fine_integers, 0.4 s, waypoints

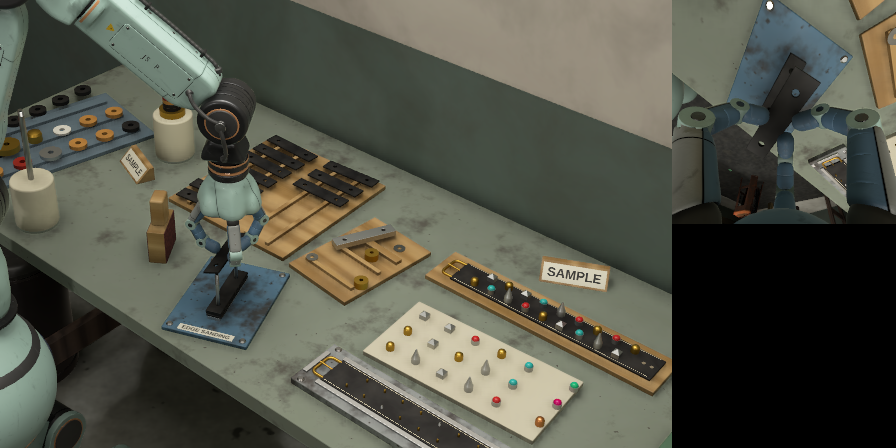R 228 -283 97, -1 1 -100, 34 -94 -1, 23, tips 0 -25 133, 14 10 131, -13 10 130. Base. Camera -756 -1236 1133, 65 49 -58, 62 -78 2
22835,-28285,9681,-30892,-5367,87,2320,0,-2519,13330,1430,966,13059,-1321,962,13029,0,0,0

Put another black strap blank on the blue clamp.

22915,-28270,8636,-29788,-5255,201,848,0,-1933,12994,1177,641,12869,-1144,716,12906,9,-25,0
